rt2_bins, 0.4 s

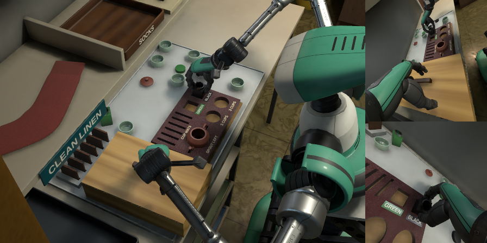R 517 -136 865, 2 0 -100, 99 -10 2, 35, tips 16 21 124, 24 71 125, 6 71 125, -10 42 56, -22 42 51. L 467 298 957, -1 -1 -100, -42 91 0, 81, tips 15 1 124, 23 -95 125, 6 -94 125, -10 -40 66, -21 -39 60. Base. Camera 202 840 1866, 24 -61 -76, -93 -36 0

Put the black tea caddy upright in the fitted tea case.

0 128 128 128 128 128 128 154 127 113 131 129 136 130 128 136 130 128 127 128 128 128 128 128 128 128 128 128 128 41 128 128 128 128 128 128 128 128 128 128 128 128 128 128 128 128 128 128
